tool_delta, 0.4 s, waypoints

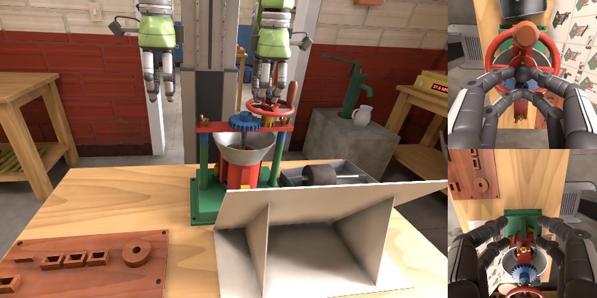R -131 154 511, 0 100 0, -13 0 99, 40, tips 19 -28 147, 18 28 147, -18 28 147, -18 -28 146. L 108 166 544, 0 100 0, 14 0 -99, 17, tips 18 16 144, 18 -17 145, -18 -4 145, -18 5 145. Base. Camera 490, 3 50 86, 100 -5 0

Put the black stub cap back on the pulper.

R500500500500500500501i500500500m500500500r500500500 L500500499500500500505t500503499i500497499m500497500r500503500 B499500500
